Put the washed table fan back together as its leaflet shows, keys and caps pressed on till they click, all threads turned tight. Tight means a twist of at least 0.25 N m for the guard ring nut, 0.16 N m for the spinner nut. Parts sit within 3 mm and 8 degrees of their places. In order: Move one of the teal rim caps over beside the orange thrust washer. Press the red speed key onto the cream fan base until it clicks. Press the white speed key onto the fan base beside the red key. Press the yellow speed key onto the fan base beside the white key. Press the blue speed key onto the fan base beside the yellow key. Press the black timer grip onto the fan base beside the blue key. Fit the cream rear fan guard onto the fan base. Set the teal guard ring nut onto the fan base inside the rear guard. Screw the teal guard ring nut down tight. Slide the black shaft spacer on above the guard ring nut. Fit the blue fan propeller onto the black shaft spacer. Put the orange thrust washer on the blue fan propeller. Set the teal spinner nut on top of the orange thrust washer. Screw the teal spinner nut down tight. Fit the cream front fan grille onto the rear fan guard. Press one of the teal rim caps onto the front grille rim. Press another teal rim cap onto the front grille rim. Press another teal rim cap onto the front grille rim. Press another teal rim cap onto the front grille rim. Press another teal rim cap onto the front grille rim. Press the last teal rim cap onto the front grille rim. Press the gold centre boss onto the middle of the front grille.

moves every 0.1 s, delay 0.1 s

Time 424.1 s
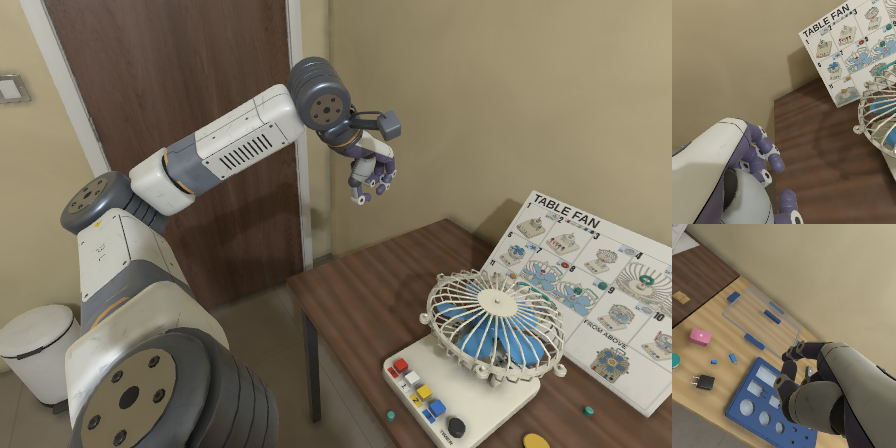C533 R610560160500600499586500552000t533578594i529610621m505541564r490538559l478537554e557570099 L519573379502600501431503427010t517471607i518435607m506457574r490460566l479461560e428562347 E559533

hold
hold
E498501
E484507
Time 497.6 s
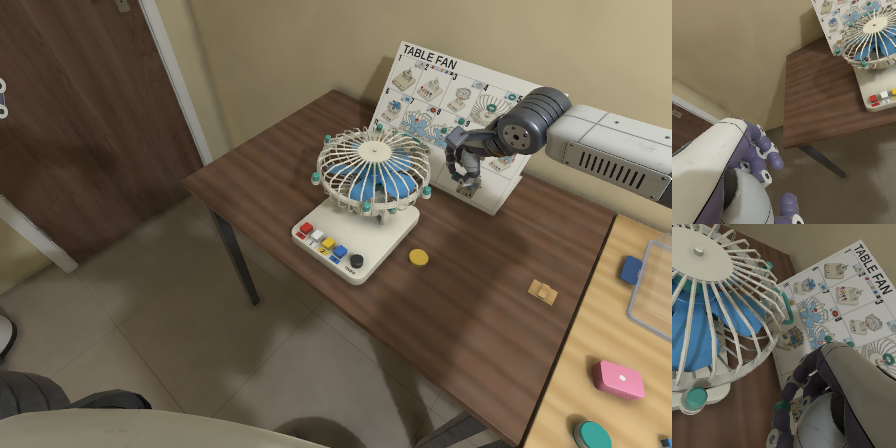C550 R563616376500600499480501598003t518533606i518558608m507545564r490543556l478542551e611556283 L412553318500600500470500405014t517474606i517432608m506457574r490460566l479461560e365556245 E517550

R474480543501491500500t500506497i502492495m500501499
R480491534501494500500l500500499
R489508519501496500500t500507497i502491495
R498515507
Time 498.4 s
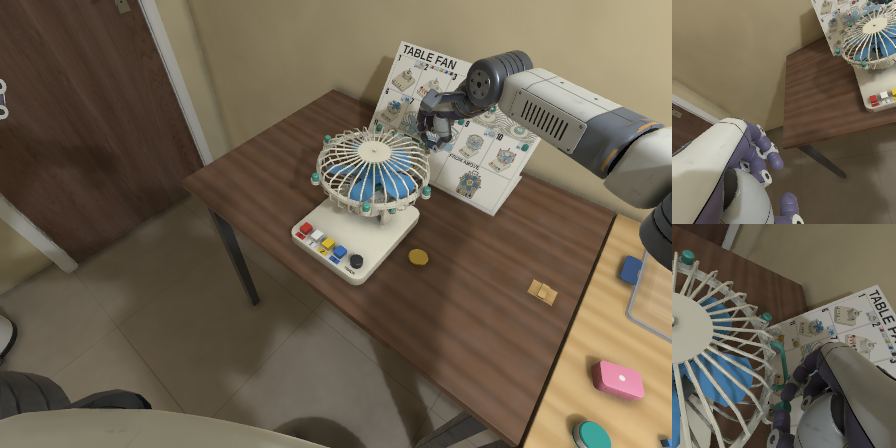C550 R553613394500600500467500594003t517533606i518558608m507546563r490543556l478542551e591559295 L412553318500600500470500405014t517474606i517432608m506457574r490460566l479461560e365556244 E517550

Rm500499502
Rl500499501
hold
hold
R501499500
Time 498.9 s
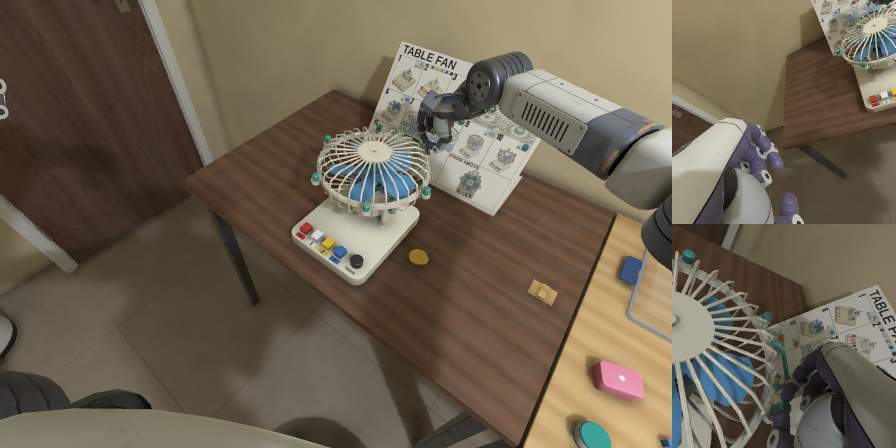C550 R553613394500600501467499594003t517533607i519558608m507544565r490543557l478541552e592559295 L412553318500600500470500405014t517474606i517432608m506457574r490460566l479461560e365556244 E517550

Rt500503498
hold
Rm500500499l501501500
hold
R500501500
R499503500
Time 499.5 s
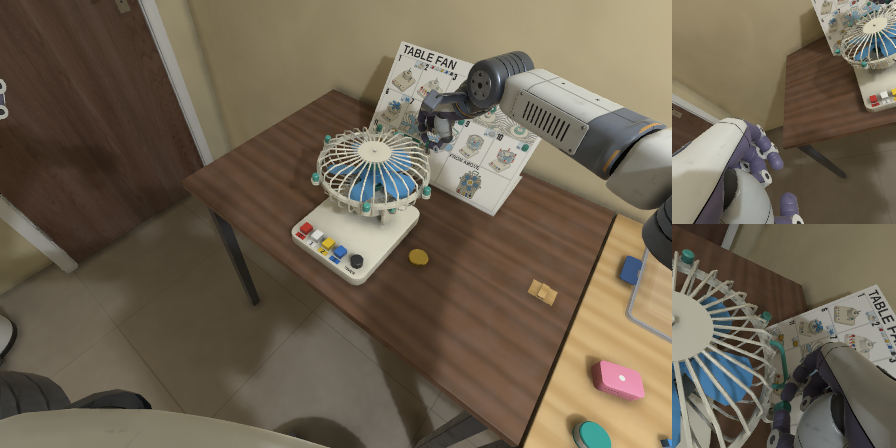C550 R553613394500600501467499594003t517533606i519558608m507544564r490543557l479542552e592559295 L412553318500600500470500405014t517474606i517432608m506457574r490460566l479461560e365556244 E517550

R499506500
R499507500
R500507500
hold
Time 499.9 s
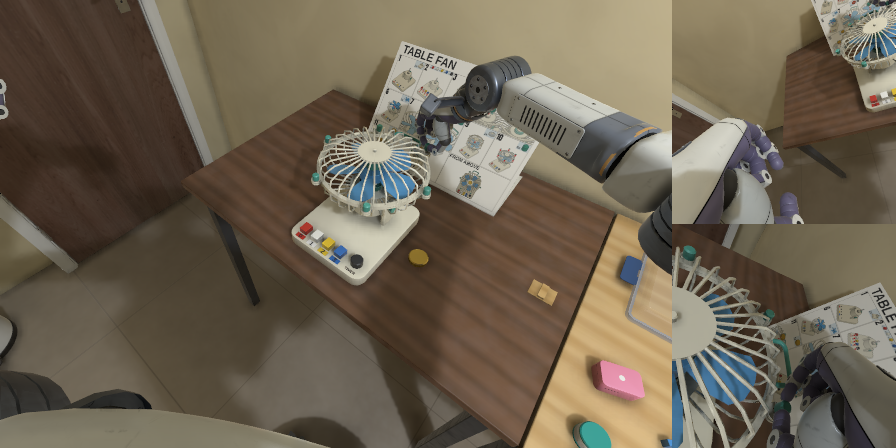C550 R553615394500600500467499594003t517533606i519558608m507544564r490543557l479542552e592560295 L412553318500600500470500405014t517474606i517432608m506457574r490460566l479461560e365556244 E517550

hold
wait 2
R500504500t501504498i501494497
R500507500t501507497i502491495
R500510500t501507496r500500499l500500499
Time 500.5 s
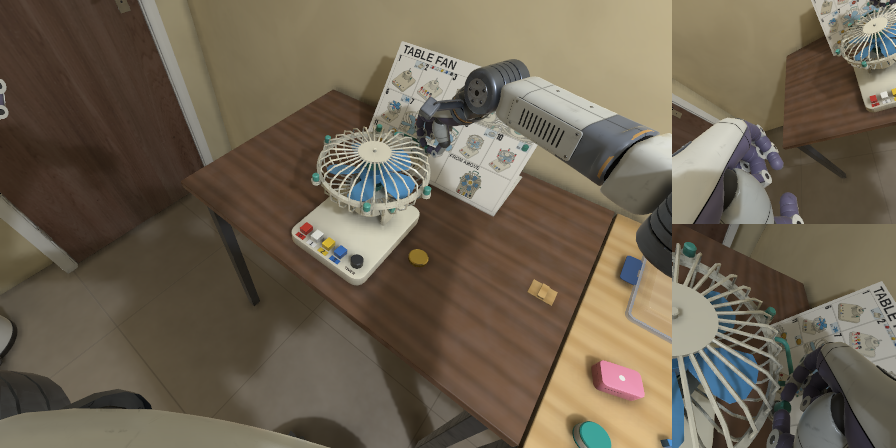C550 R553616394500600501467499594003t518533606i519558608m507544564r490543557l479542552e592561295 L412553318500600500470500405014t517474606i517432608m506457574r490460566l479461560e365556245 E517550

R500511499t501508496i502490495m500501499
R500511499t500510495i501489493
R500509500t501511495i501487493
R500506500t501513494i502486492
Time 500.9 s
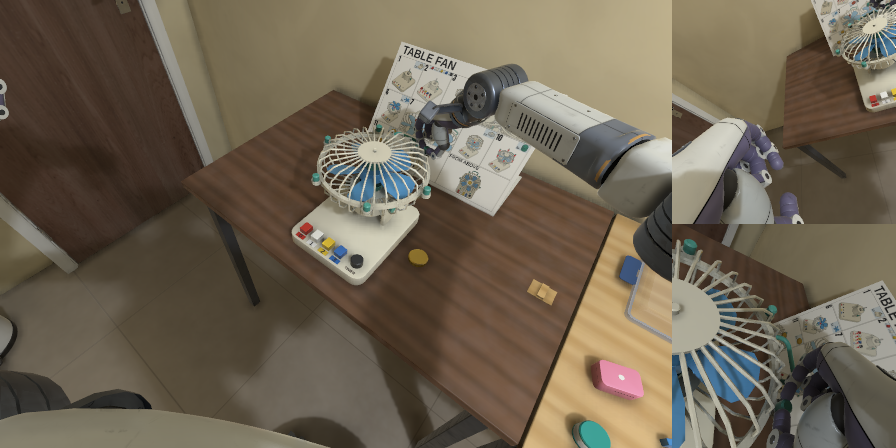C550 R553617394500600501467499594003t517534606i518558608m507545563r490543556l478542551e592561295 L412553318500600500470500405014t517474606i517432608m506457574r490460566l479461560e365556245 E517550

R500502500t502514493i503484491
R499498500r500501499
R500496500
R500496500
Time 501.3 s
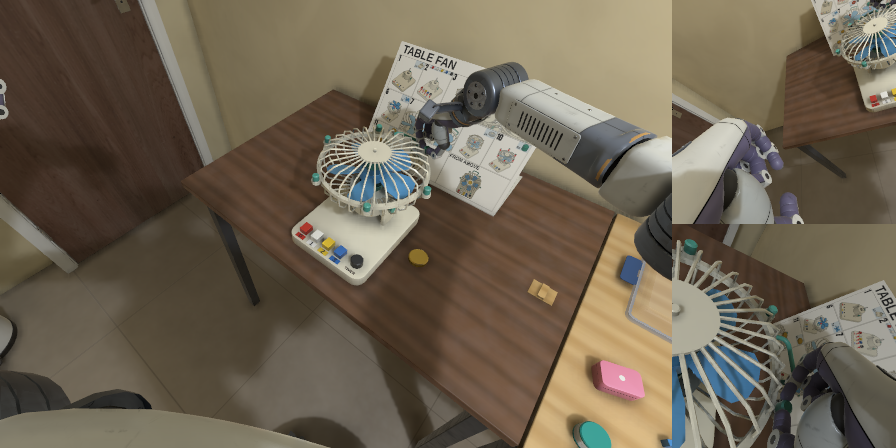C550 R553616394500600500467500594003t517533607i519557609m507545563r490543556l478542551e592561294 L412553318500600500470500405014t517474606i517432608m506457574r490460566l479461560e365556244 E517550

R501496500t502513493i503486491
Rt502515491i503485489
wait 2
Rt501508496i502492495
Rt499500500i499500500
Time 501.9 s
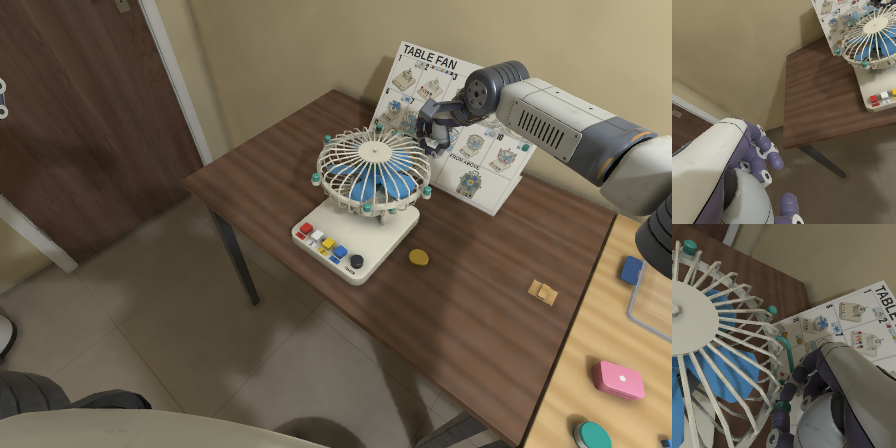C550 R553616394500600500467500594003t518533607i519557609m507545563r490543556l478542551e592561294 L412553318500600500470500405014t517474606i517432608m506457574r490460566l479461560e365556244 E517550

Rt499498500i499502500
Rt499495500i499505500
Rt499491500i498511499m500499503r500499502l500499501
Rt500495500i499509499m500498507r500498505l501497503
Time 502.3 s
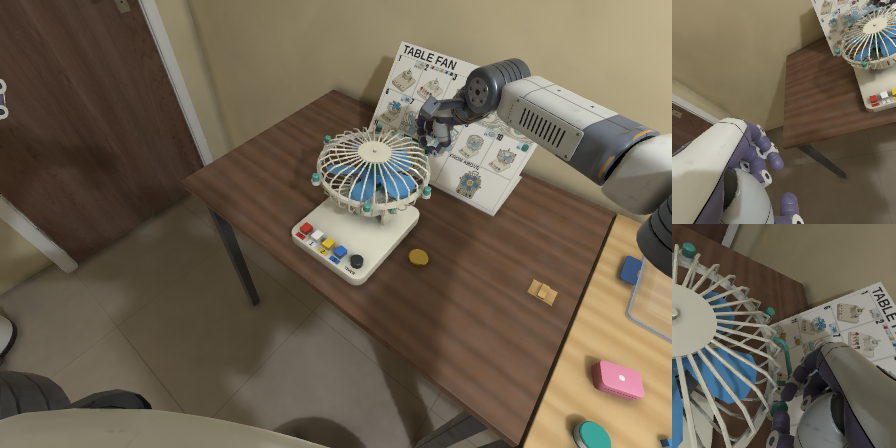C550 R553615394500600501467499594006t517531607i518559609m507545563r490543556l478542551e592560295 L412553318500600500470500405014t517474606i517432608m506457574r490460566l479461560e365556245 E517550

Ri499505499m500498507r500499504l501498505
Rm500500506r500497504
Rm499500505r500498504l500500502
Rl500500502
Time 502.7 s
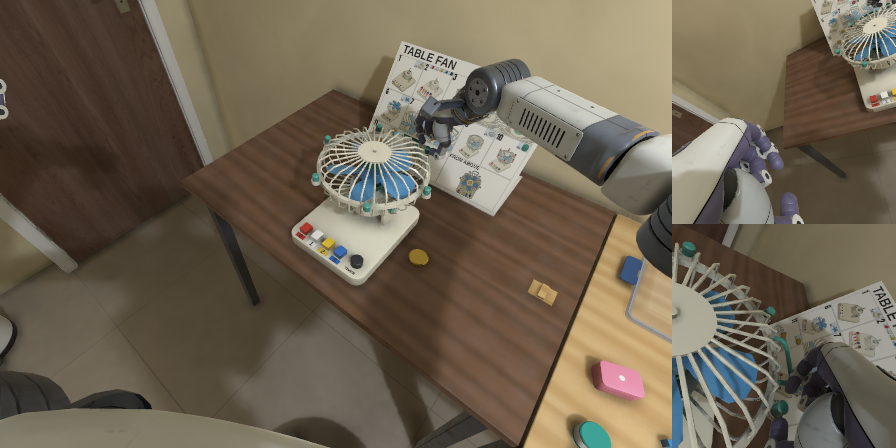C550 R553615394500600501467499594014t517526607i517568608m507543570r490541561l479539555e592560295 L412553318500600500470500405014t517474606i517432608m506457574r490460566l479461560e365556244 E517550

Rm500500502
Rr500500502l500500502
hold
Rr500500502l500500502
Rr500501501
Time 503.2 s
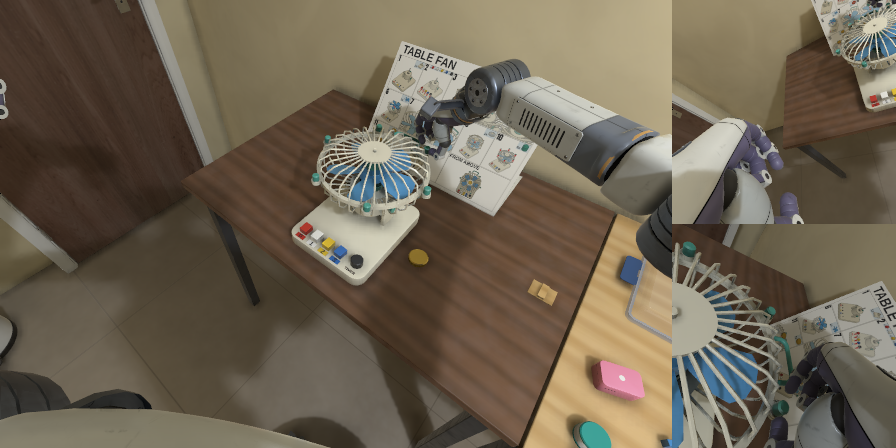C550 R553616394500600501467499594014t517526607i517568608m506543574r490540565l478539559e592560295 L412553318500600500470500405014t517474606i517432608m506457574r490460566l479461560e365556244 E517550

R500494500
R500483500e502488500
R503476495500502500500t498489502i498511501
R509479486500505500500t498489503i498513504
R517493473499508500500t498489503i498511503
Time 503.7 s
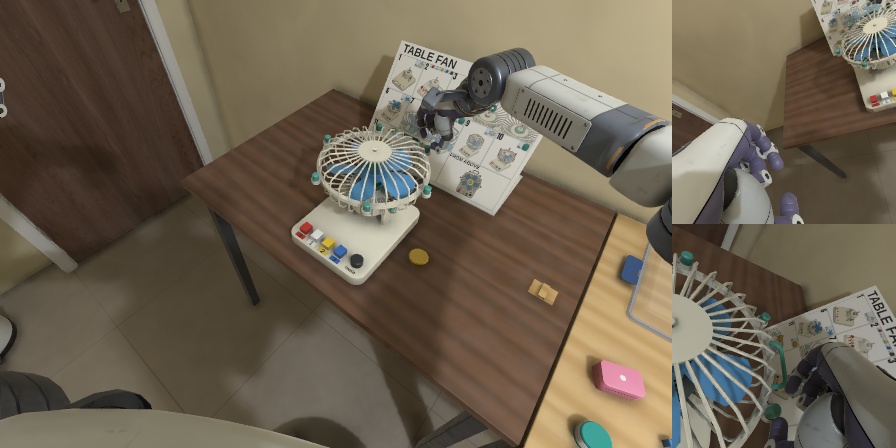C550 R554609393500600501468499595023t516521608i516573609m506543574r490540566l478539559e595555293 L412552318500600500470500405014t517474606i517432608m506457574r490460566l479461560e365556245 E517550

R525509462499510500500
R526521454500511500500i500501500
R521527450500511500500e543499469
R511528449500511500500
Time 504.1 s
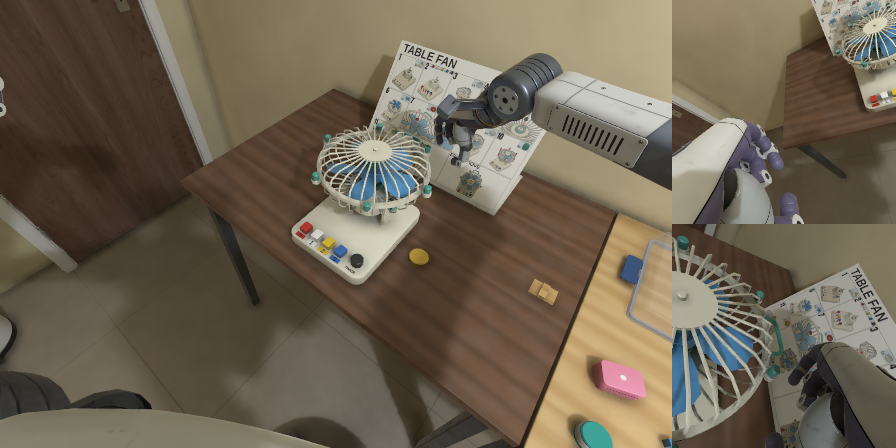C550 R561611381500600500479500598034t515513610i515581611m506543574r490540566l478539559e608554286 L412552318500600500470500405014t517474606i517432608m506457574r490460566l479461560e365556245 E517550

R502528447499511500500
R493528448499511501500
R488530448499511500500
R486534454500511500500
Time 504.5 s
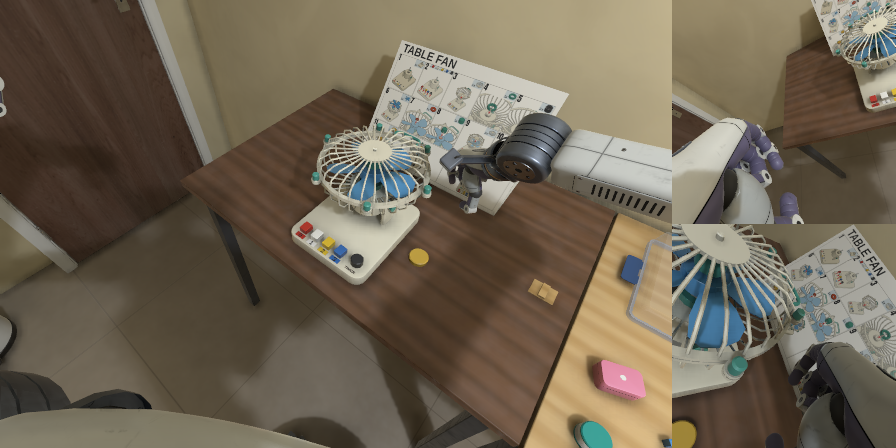C550 R563622361500600501493499600034t515513610i515581611m506543574r490540566l478539559e619556275 L412552318500600500470500405014t517474606i517432608m506457574r490460566l479461560e365556245 E517550

R487541462499511500500e501523496
R488548477499511500500e493528503
R488552495499511500500e483532511
R485546510500510500500e476530517
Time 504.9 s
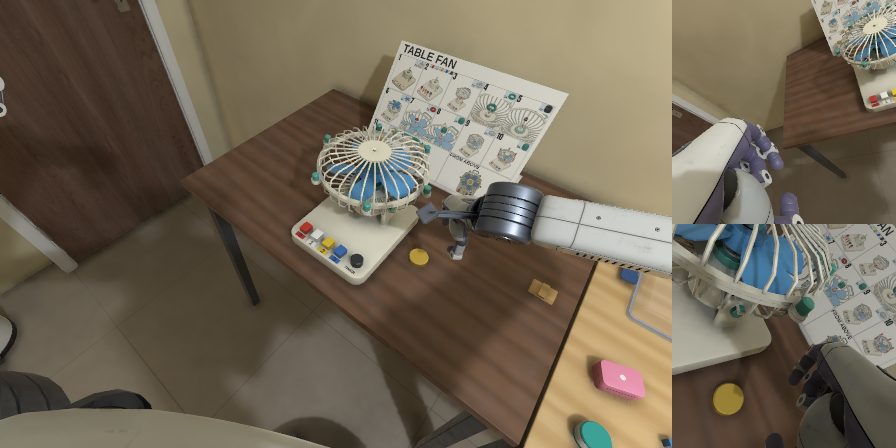C550 R558636347500600500507500600034t515513610i515581611m506543574r490540566l478539559e621564273 L412552318500600500470500405014t517474606i517432608m506457574r490460566l479461560e365556245 E517550

R482530520500509500500e472521521
R482513519500506500500e476512518
R489503511e486506510
Re495500504
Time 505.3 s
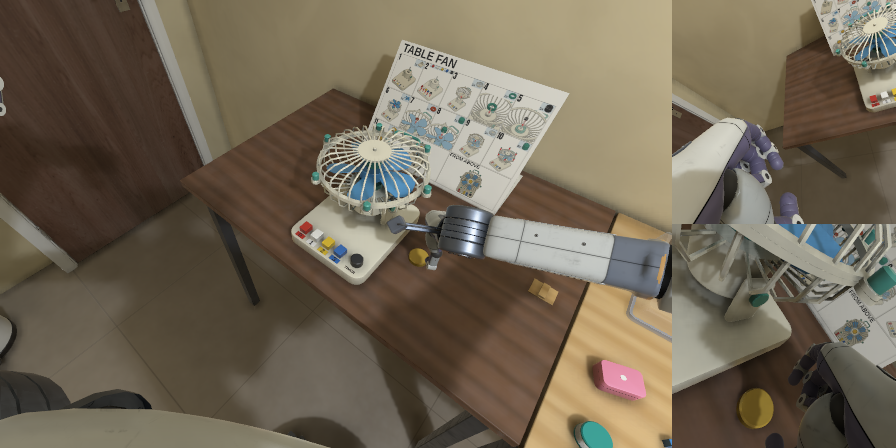C550 R552649352500600500519500598034t515513610i515581611m506543574r490540566l478539559e611573280 L412552318500600500470500405014t517474606i517432608m506457574r490460566l479461560e365556245 E517550

R500500500
hold
R499502500
R499511499
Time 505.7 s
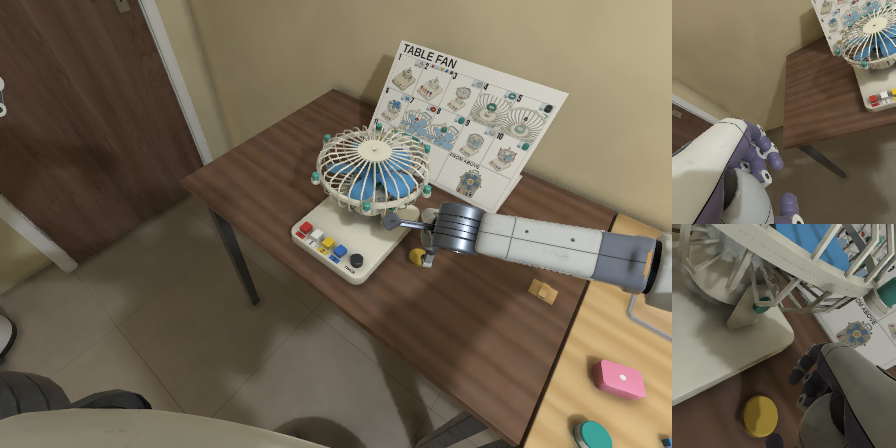C550 R551649353500600500520500598034t515513610i515581611m506543574r490540566l478539559e610573281 L412552318500600500470500405014t517474606i517432608m506457574r490460566l479461560e365556245 E517550

R498522498
R498527498
R499524499
R500516500
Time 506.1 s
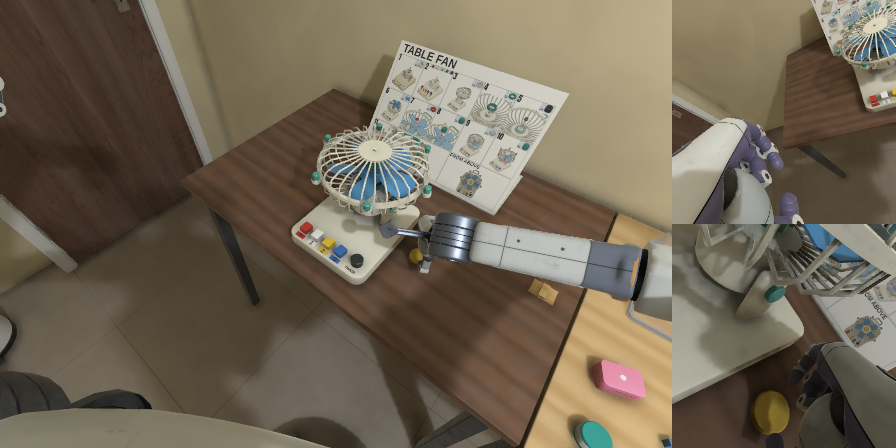C550 R550656352500600500520500598034t515513610i515581611m506543574r490540566l478539559e608579281 L412552318500600500470500405014t517474606i517432608m506457574r490460566l479461560e365556245 E517550

hold
hold
Rt501505496i501495496
hold
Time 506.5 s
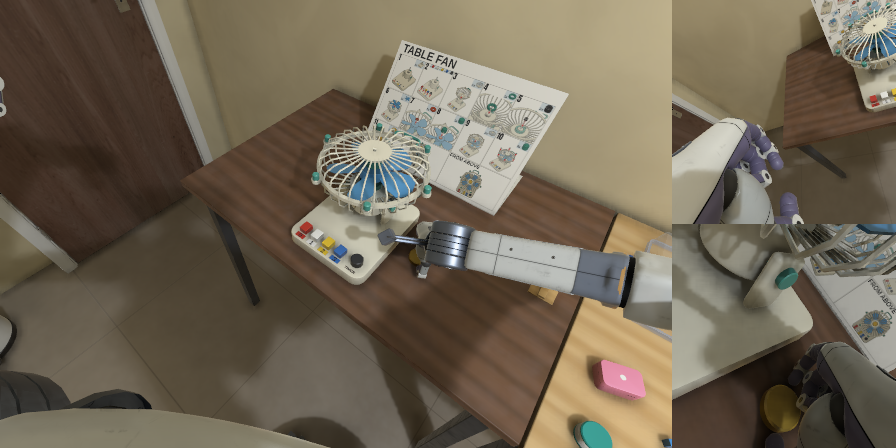C550 R550659352500600500520500598034t515513610i515581611m506543574r490540566l478539559e608580281 L412552318500600500470500405014t517474606i517432608m506457574r490460566l479461560e365556245 E517550

Ri501496497
Rt501505499i501495500
Rt501505500
Ri501495500
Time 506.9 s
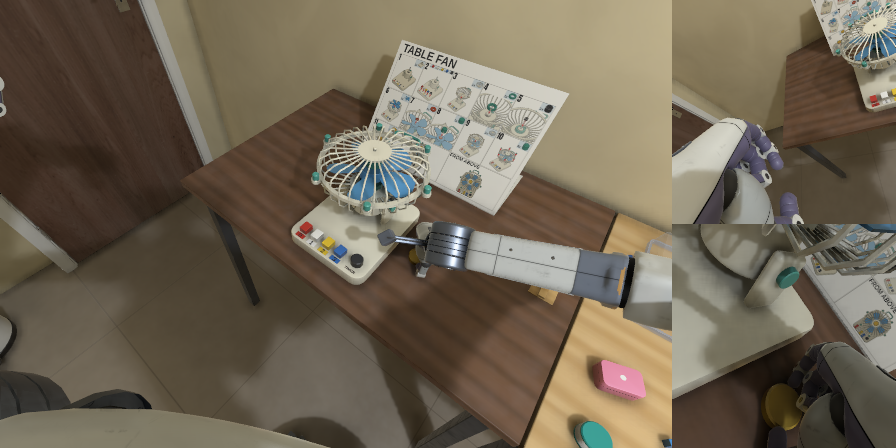C550 R550659352500600500520500598025t516519606i517574608m506543574r490540566l478539559e608580281 L412552318500600500470500405014t517474606i517432608m506457574r490460566l479461560e365556245 E517550

Rt500502500i500497499
Rt500506498i501493497m500500497r500500497l501501498
Rt500510497i501490496
Rm500500497r500500497l501501497
Rt501511497i502490497m500500497r500500497
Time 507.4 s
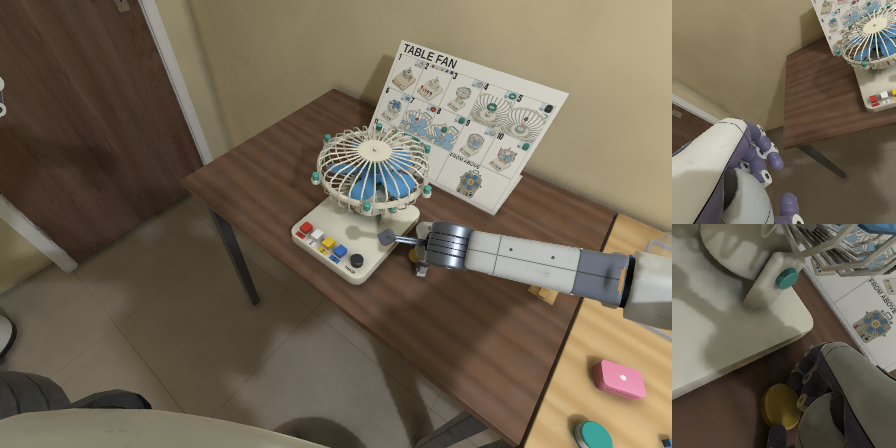C550 R550659352500600500520500598023t516520607i517572607m506543571r490540563l479540557e608580281 L412552318500600500470500405014t517474606i517432608m506457574r490460566l479461560e365556245 E517550

Rm500500497l500500498
Ri501491498m500500497r500500497l500500498
Rm500500497r500500497l500500498
R501497498
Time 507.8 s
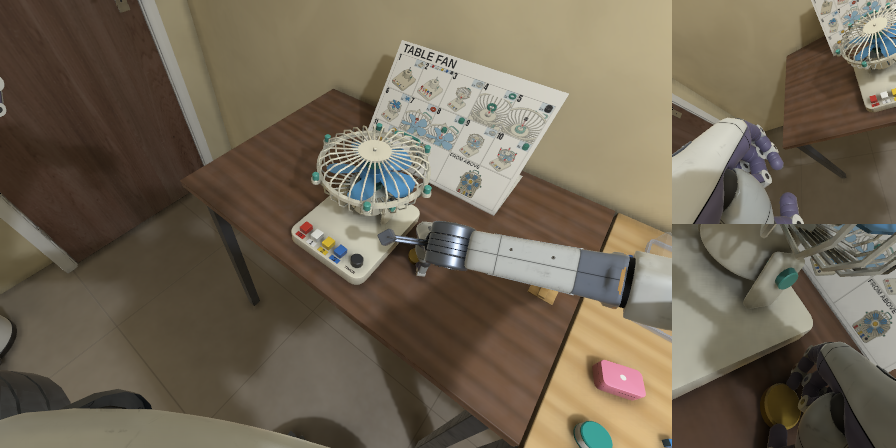C550 R550659352500600500520500598023t516520607i517572607m507544568r490540561l479540555e608580281 L412552318500600500470500405014t517474606i517432608m506457574r490460566l479461560e365556245 E517550

R505490494m500500497r500501498l500501498
R511480489e515486493
R516470483e523479488
R516460482i502490497m500501498r499501499l500501498e524474487
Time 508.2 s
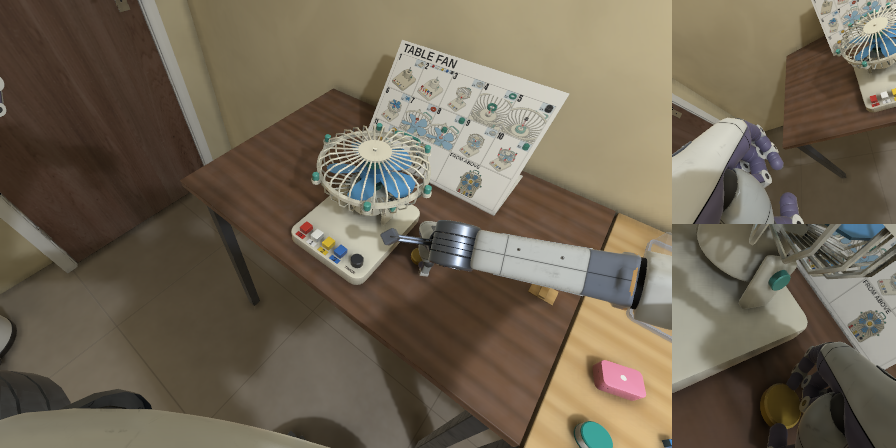C550 R552656350500600500519500598023t516521607i517573607m507544565r490541558l479541553e610578279 L412552318500600500470500405014t517474606i517432608m506457574r490460566l479461560e365556245 E517550

R511449487e521470489
R506441494e515468493
R503438498r500501499e511466496
R500438500e506465499
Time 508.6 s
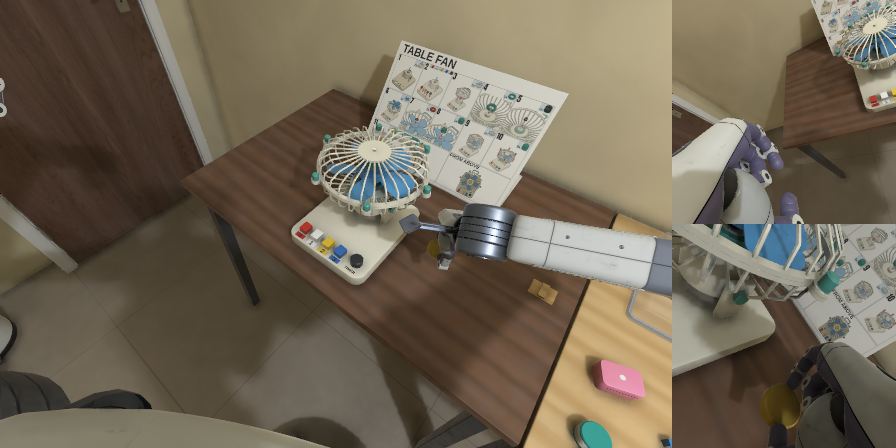C550 R556638345500600500520500598023t516521607i517573608m507545563r490542557l478542551e618567275 L412552318500600500470500405014t517474606i517432608m506457574r490460566l479461560e365556245 E517550

R497438502e503465501
R493439508e498468505
R488442514e489470511
R480449523
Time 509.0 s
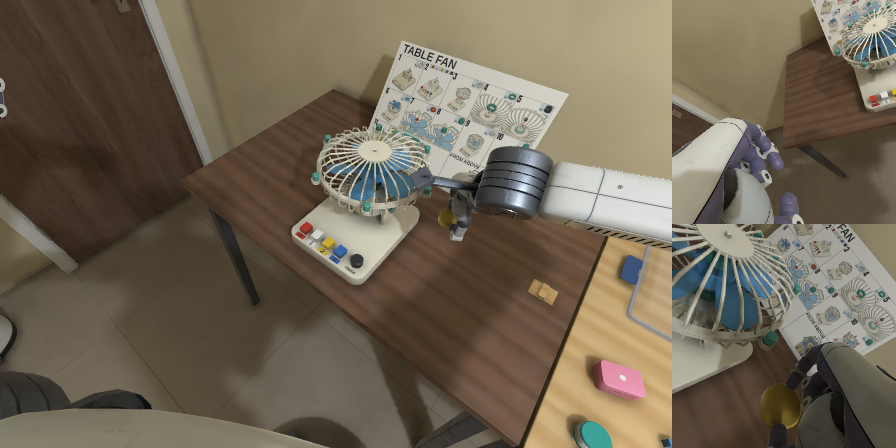C550 R555613347500600500519500598023t516521607i517573608m507545563r490543556l478542551e619552276 L412552318500600500470500405014t517474606i517432608m506457574r490460566l479461560e365556245 E517550

R472458532
R465470540
R461483544
R459493545e452497531
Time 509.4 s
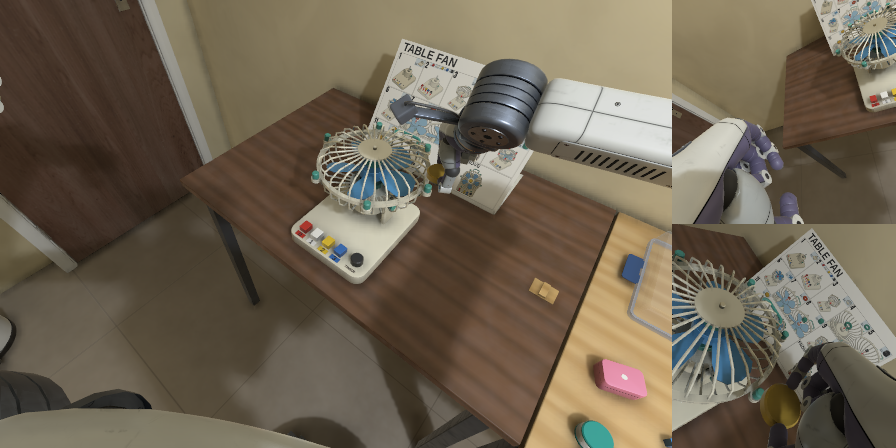C550 R547598357500600500519500598023t516521607i517573608m507545563r490543556l478542551e610546283 L412551318500600500470500405014t517474606i517432608m506457574r490460566l479461560e365556246 E517550

R459498546501499500500e446499531
R460502545e445502527
R462507543e446508522
R470513534e455510516
